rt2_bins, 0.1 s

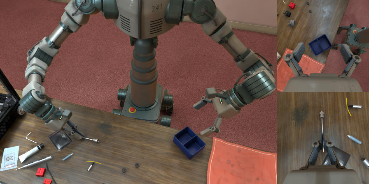R 506 -188 19, 8 64 -76, 99 -14 -1, 2. L 459 253 161, 14 -61 -78, -98 -22 -1, 96. Base. Camera 890 121 793, -64 -11 -76, -16 99 -1

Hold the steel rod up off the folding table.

0 128 128 128 128 128 128 255 128 128 128 128 128 128 0 128 128 128
